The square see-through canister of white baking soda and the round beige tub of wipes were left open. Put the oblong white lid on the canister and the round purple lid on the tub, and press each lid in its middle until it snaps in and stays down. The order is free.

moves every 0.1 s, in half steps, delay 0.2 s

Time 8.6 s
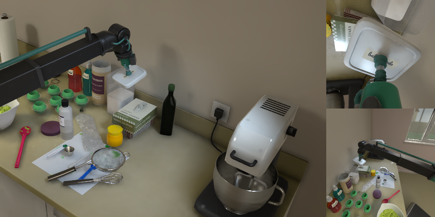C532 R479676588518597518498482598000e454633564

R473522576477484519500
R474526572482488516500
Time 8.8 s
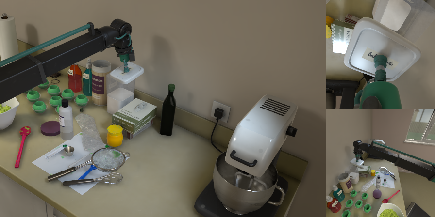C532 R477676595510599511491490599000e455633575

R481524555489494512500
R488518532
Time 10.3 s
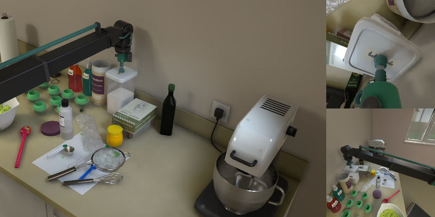C532 R472687609500600500485500599000e456642591

R500528500
R500540500
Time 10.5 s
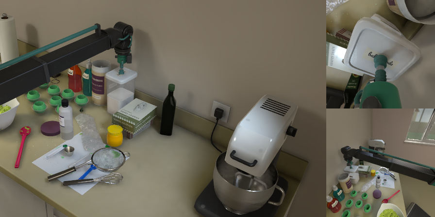C532 R472689609500600500485500599000e456644591

R502548500
R502546500
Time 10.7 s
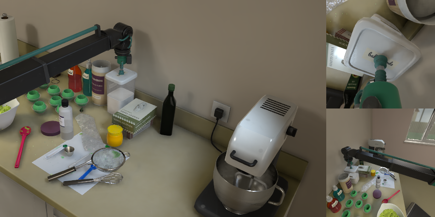C532 R472690609500600500485500599000e456645591

R502548500
R500550500
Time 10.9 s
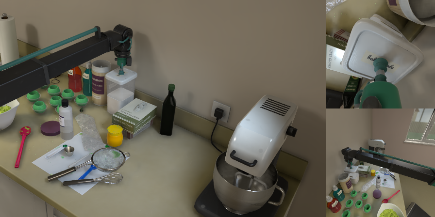C532 R472691609500600501485499599000e456646591

R500548500
R500536500
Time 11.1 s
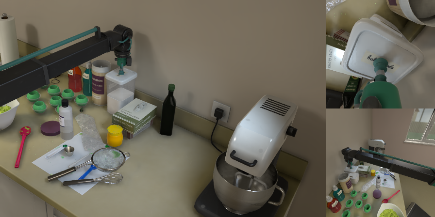C532 R472691609500600501485499599000e456646591

R502522500
R502510500
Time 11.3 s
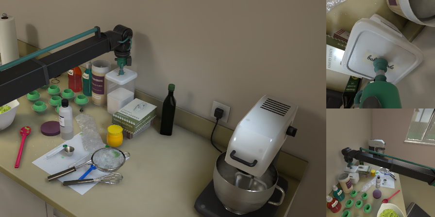C532 R472691609500600501485499599000e456646591

R502498500
R500494500
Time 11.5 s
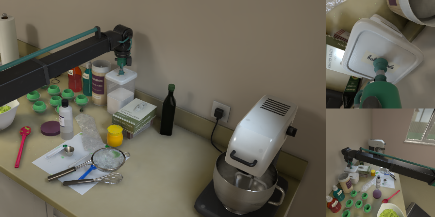C532 R472691609500600500485500599000e456646591

R500492500
hold
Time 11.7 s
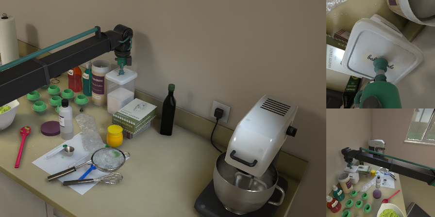C532 R472691609500600500485500599000e456645591

hold
R500496500
R500498500500500500530
hold
